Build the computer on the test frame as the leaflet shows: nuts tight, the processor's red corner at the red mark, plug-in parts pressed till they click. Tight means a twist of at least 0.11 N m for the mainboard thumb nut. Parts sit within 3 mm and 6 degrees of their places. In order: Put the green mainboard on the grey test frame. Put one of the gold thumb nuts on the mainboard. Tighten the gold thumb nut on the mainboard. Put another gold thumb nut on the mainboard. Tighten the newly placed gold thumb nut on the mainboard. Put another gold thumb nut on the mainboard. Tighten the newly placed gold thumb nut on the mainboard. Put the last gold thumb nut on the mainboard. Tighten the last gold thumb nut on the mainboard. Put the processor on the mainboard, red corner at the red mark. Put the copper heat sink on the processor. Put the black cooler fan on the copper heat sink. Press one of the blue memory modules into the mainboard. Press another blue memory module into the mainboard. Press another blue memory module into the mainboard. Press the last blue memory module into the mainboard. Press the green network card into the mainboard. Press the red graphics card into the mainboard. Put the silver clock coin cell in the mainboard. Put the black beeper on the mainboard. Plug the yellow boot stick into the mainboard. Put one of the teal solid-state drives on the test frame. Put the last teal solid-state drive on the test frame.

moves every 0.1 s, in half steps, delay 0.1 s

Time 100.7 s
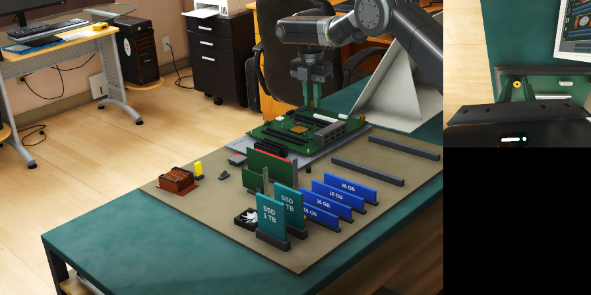C526 R549660639500600500577500437021e578575554

hold
R500498498500500500479
hold
hold
R501498496
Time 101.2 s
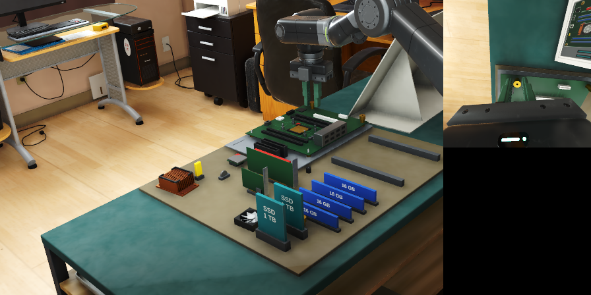C526 R549660639500600500580500440020e578575555

hold
hold
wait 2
R501498496500520500500
R501498496500536500500
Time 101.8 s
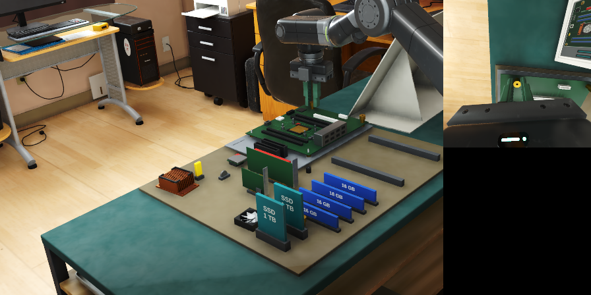C526 R549660639500600500578500438015e578575554

R500498498500526500500
hold
hold
R502498498500530500500
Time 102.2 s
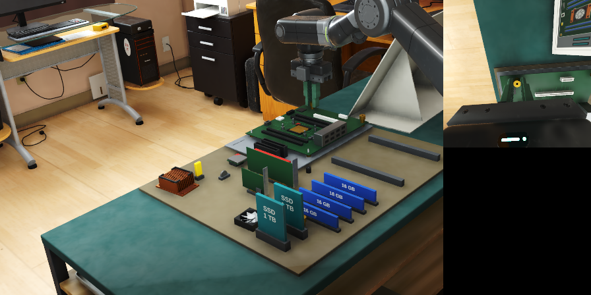C526 R549660639500600500568500427014e578575554

R502498498500558500500
R500498498500568500500
R501498496500566500500
R501498496500542500500
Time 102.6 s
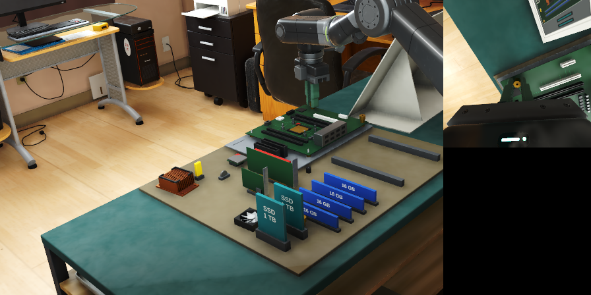C526 R549660639500600500534500406015e578575555

hold
hold
R500498498500500500510
R500498498500500500507
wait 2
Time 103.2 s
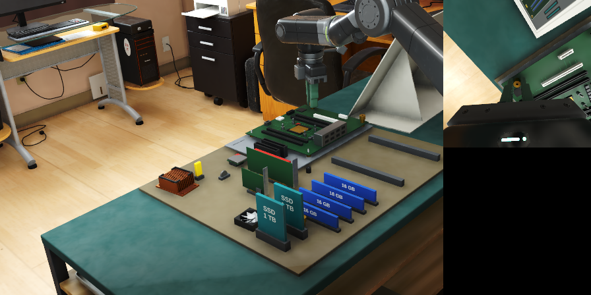C526 R549660639500600500522500402015e578575555

hold
hold
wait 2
R501484496
R501470494
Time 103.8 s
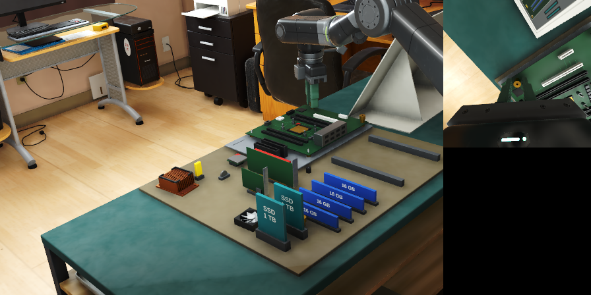C526 R549659639500600500522500402022e578575555

R499454484
R496450467
R492462438500494498500
R491482413500488498500
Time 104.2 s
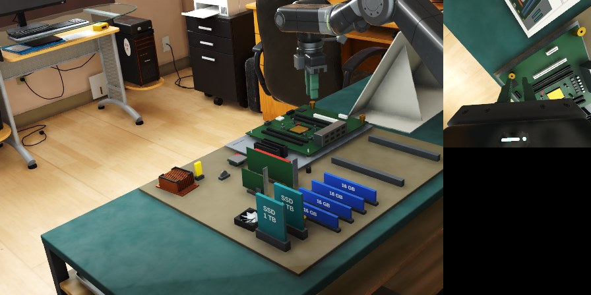C526 R548650634500600500523500403022e579568551

R489494401500488500500
R489498397500488500500
R490498395500488500500
R488498392500488500500
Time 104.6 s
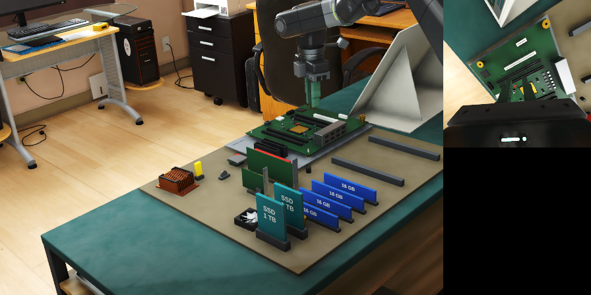C526 R546649612500600500532500405022e579551538

R488498394500488500500
R488500394498488500500
R490500395498488500500
R490500395500488500500
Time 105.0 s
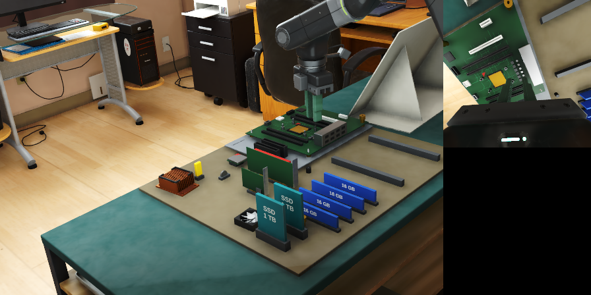C526 R543649589500600500540500409022e580539524

R490498395500488500500
R487498396498488500500
R487500396498488500500
R490500395500490500500
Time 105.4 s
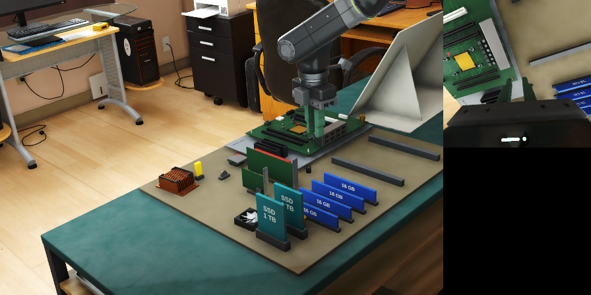C526 R540650566500600500549500413022e581531510

R490500395500490502500
R490500395498488502500
R489500397498488500500
R489500397500488500500
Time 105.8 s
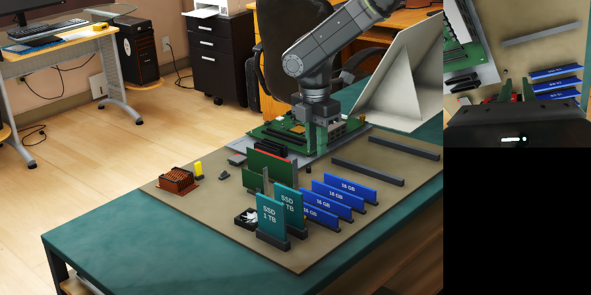C526 R538650543500600500556500417022e582525498

R490500395500488500500
R491498397498488500500
R490500403498490500500
R493500413498490502500
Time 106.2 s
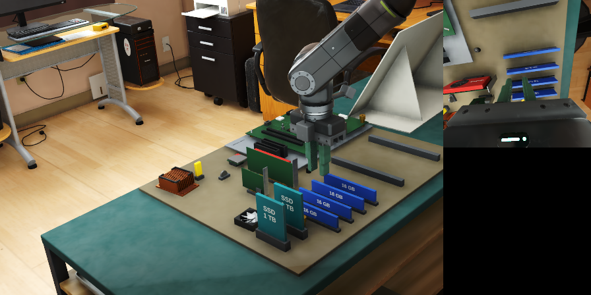C526 R535650520500600500564500423022e584522486

R495500436498492502500
R498498463500496500500
R499498484
hold
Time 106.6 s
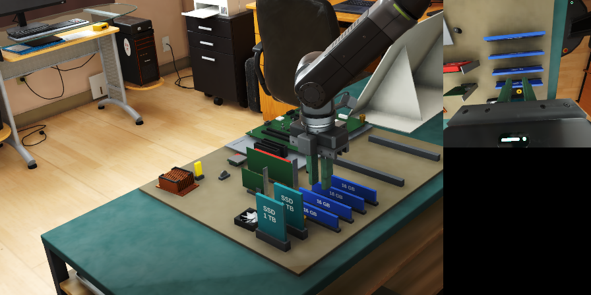C526 R534650508500600501567500426022e585520479

hold
R502500500
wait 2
R504500503
hold
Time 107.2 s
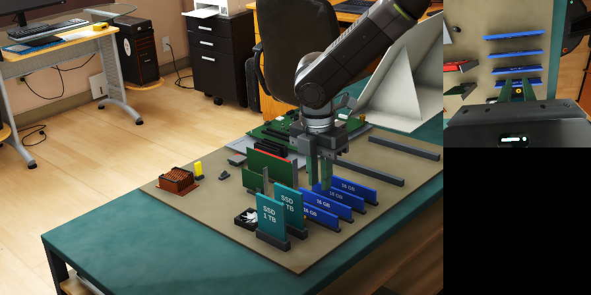C526 R534650508500600500567500426022e585520479

hold
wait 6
R492500490
R479500480
R463500465
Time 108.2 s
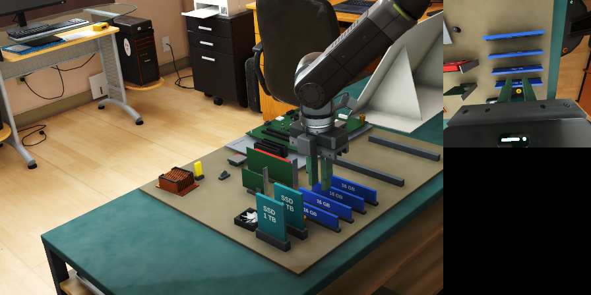C526 R533650508500600500567500426022e585520479

R453502455
R461514465
R479528480
R493538493
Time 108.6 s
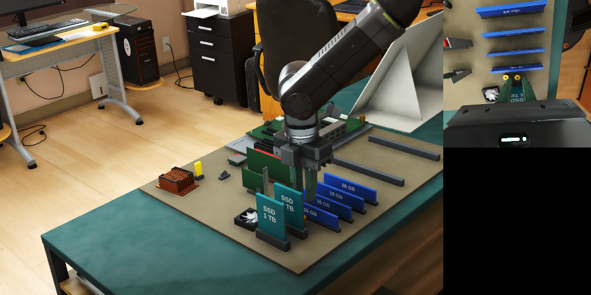C526 R525652500501600501567500426022e579523475

R500542498
R502540500
R502534500
R504524501
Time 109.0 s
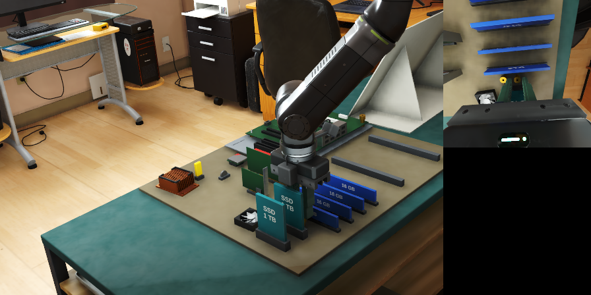C526 R523661499500600500567500426022e572527476

R504510501
R502502500
hold
R502500500500498500478
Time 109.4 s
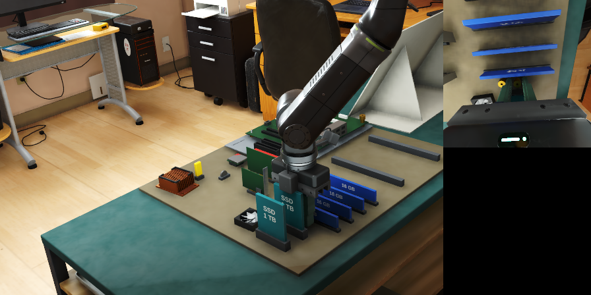C526 R523664499500600500567500426022e569528476

hold
hold
hold
hold
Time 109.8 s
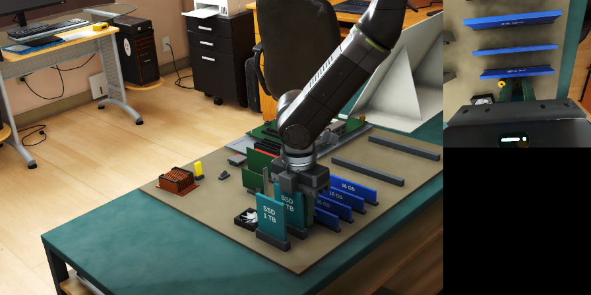C526 R524664499500600500568500426014e569528476

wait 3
R502484498
R502468498
R502444500
R504424503
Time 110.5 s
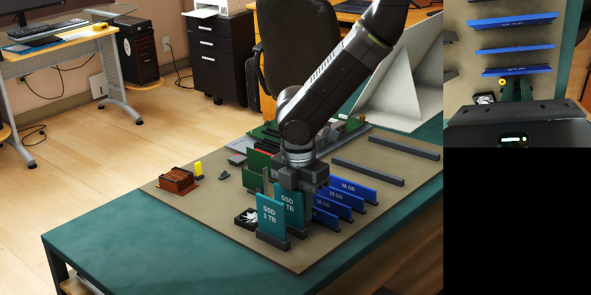C526 R523661498500600500568500426014e572527476

R504416511
R505424519
R507452530500488500500
R509478540500474500500
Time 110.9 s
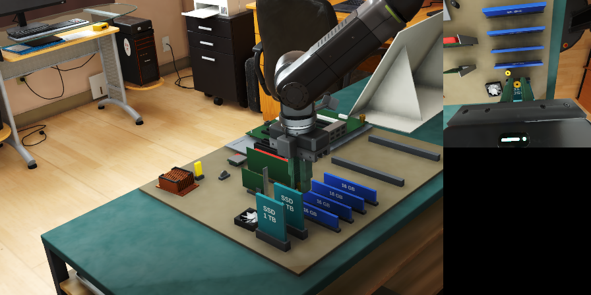C526 R524645501500600500568500426014e584520475

R512492557500468500500
R514496571500464500500
R515498578500462500500
R517500578500464500500
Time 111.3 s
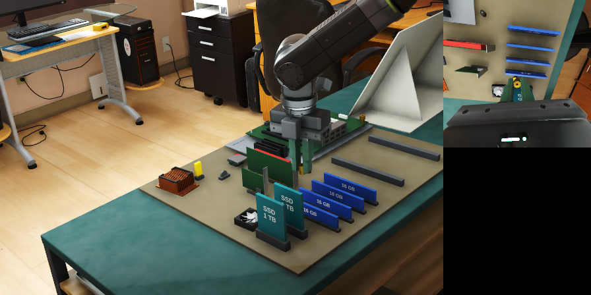C526 R526642513500600500583500444014e586520480

R517498576500464500500
R515498578502462500500
R515498578502462500500
R517498576500462500500
